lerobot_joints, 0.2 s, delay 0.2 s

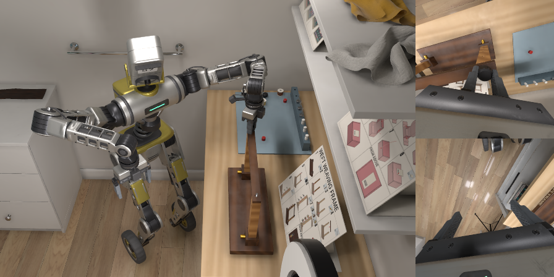R joints -24 129 35 113 -55 81 -140, 376 -275 288, 0 0 -100, 0 100 0, 110. L joints 116 52 -91 99 -72 106 -107, 425 251 320, 1 1 -100, -40 91 0, 29. Torso joints 403. Base. Camera 1310 -662 1437, -58 45 -68, 61 79 0
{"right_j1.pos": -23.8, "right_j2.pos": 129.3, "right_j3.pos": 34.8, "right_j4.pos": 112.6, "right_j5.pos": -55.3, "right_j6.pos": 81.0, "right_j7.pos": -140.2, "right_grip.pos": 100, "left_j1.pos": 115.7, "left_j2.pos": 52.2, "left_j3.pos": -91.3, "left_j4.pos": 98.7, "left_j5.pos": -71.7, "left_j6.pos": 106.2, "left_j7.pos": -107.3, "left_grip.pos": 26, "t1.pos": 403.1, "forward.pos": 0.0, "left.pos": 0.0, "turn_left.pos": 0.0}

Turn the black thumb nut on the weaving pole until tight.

{"right_j1.pos": -23.8, "right_j2.pos": 129.3, "right_j3.pos": 34.8, "right_j4.pos": 112.6, "right_j5.pos": -55.3, "right_j6.pos": 81.0, "right_j7.pos": -140.2, "right_grip.pos": 100, "left_j1.pos": 115.6, "left_j2.pos": 52.2, "left_j3.pos": -91.1, "left_j4.pos": 98.7, "left_j5.pos": -71.7, "left_j6.pos": 106.3, "left_j7.pos": -108.2, "left_grip.pos": 45, "t1.pos": 403.1, "forward.pos": 0.2, "left.pos": 0.0, "turn_left.pos": 0.0}
